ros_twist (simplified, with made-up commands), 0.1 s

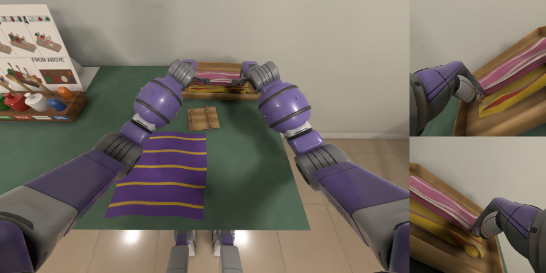R 692 -170 36, 36 -1 -93, 93 -4 36, 0, tips 15 40 125, 20 53 126, 4 52 126, -13 53 122. L 702 52 37, 36 -1 -93, -93 4 -36, 0, tips 16 -39 124, 20 -53 126, 3 -50 125, -13 -51 122. Base. Head 0 60. Camera 161 0 450, 50 0 -87, 0 -100 0

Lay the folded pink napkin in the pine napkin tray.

right_twist: {linear: {x: -0.015, y: -0.001, z: 0.001}, angular: {x: 0.00, y: 0.10, z: -0.01}}
right_gripper: {position: 0.025}
right_thumb: {thumb_x: -0.002, thumb_y: -0.031, thumb_z: 0.002}
right_index: {index_x: 0.004, index_y: 0.067, index_z: 0.010}
right_middle: {middle_x: 0.000, middle_y: 0.000, middle_z: 0.000}
right_ring: {ring_x: 0.009, ring_y: -0.012, ring_z: 0.005}
left_twist: {linear: {x: -0.018, y: 0.006, z: 0.011}, angular: {x: 0.01, y: 0.15, z: 0.00}}
left_gripper: {position: 0.025}
left_thumb: {thumb_x: -0.001, thumb_y: 0.025, thumb_z: 0.002}
left_index: {index_x: -0.002, index_y: -0.039, index_z: 0.003}
left_middle: {middle_x: 0.012, middle_y: 0.015, middle_z: -0.012}
left_ring: {ring_x: 0.000, ring_y: 0.033, ring_z: -0.001}
cmd_vel: {linear: {x: 0.000, y: 0.000}, angular: {z: 0.00}}
head: {pan: 0.00, tilt: 0.00}
